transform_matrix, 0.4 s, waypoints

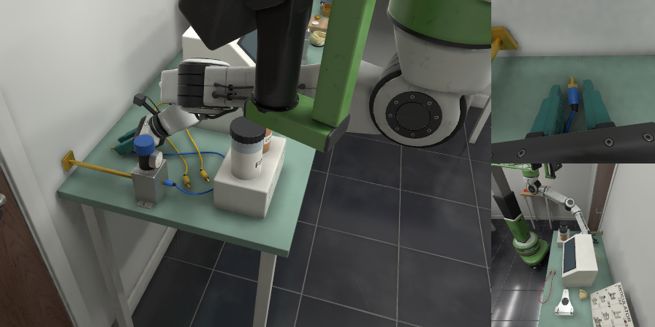R 1029 -58 879, 71 42 -56, 51 -86 0, 28. Base. Camera 267 530 1644, 39 -64 -67, -83 -56 4
matrix: 0.481 0.509 0.714 1.029 0.284 -0.861 0.422 -0.058 0.829 -0.001 -0.559 0.879; gripper: 0.028
base: 0.000 0.000 0.000

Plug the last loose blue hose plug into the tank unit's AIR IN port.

matrix: 0.481 0.509 0.714 1.029 0.285 -0.861 0.422 -0.058 0.829 0.000 -0.559 0.879; gripper: 0.000
